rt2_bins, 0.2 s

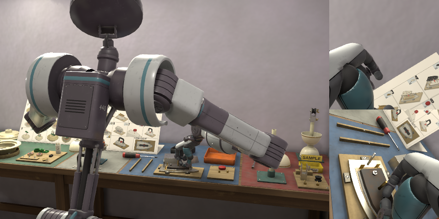R 638 -114 36, -1 -1 -100, 56 83 -1, 0, tips 24 45 133, 27 70 136, 8 54 92. L 845 301 343, 36 5 -93, -93 -10 -36, 39, tips 22 -17 145, 22 -99 147, 9 -54 92. Base. Camera -988 -625 677, 92 35 -20, 35 -93 0

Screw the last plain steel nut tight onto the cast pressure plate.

0 127 128 128 128 128 82 255 129 130 128 128 127 128 128 128 126 128 128 128 128 128 128 171 128 128 128 128 128 128 128 128 128 128 128 128
